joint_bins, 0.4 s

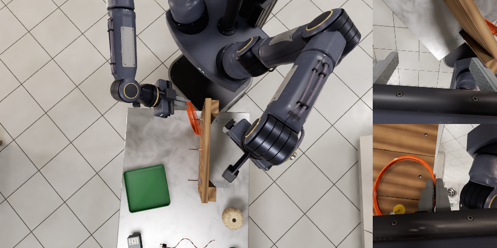R joints -27 46 13 76 26 77 65, 359 167 1019, -54 55 -63, -59 -79 -17, 2. L joints 6 0 2 70 -21 108 -11, 350 377 1188, 0 0 -100, 0 -100 0, 110. Torso joints 447. Camera 475 303 1847, -8 -10 -99, -74 67 -1

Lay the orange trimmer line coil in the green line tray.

133 166 121 51 116 162 124 0 128 128 128 128 128 128 128 255 128
